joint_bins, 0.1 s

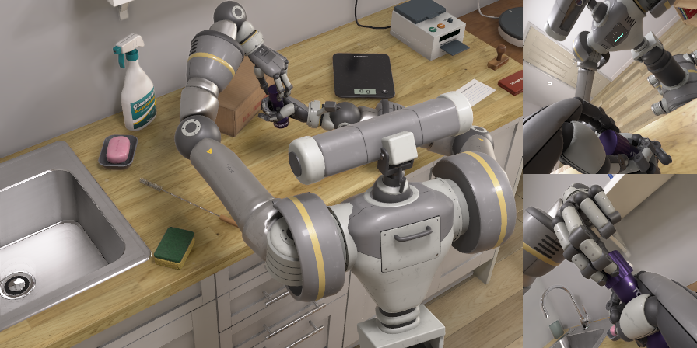R joints 82 35 -69 107 65 -7 75, 611 98 206, -18 97 -15, 92 22 32, 0, tips -1 48 92, 15 33 77, 5 32 62, -7 22 58, -14 24 65. L joints 115 21 -69 59 130 -112 -93, 620 59 258, 1 -19 -98, 84 54 -10, 25, tips 14 -20 104, 21 -57 105, 6 -60 105, -8 -36 47, -18 -35 43. Torso joints 197. Camera -750 573 1335, 70 -24 -67, -34 -94 -1

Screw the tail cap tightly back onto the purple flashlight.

128 128 128 128 128 128 128 0 128 128 128 128 128 128 128 128 128 128 128 128 128 128 128 128 128 128 128 128 129 129 84 128 129 128 128 127 128 128 127 128 128 128 128 128 128 128 128
